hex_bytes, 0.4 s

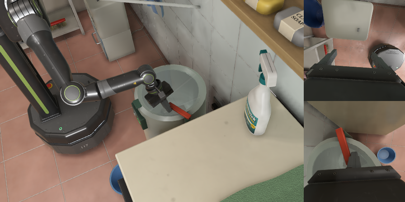R -66 1067 744, 34 92 -19, -80 18 -57, 0. L -596 927 1791, 0 100 0, 39 0 -92, 110. Camera 1696, -10 80 59, 99 13 0

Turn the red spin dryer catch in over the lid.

71669580F7ED7EC92DFF98047FF803800800800000
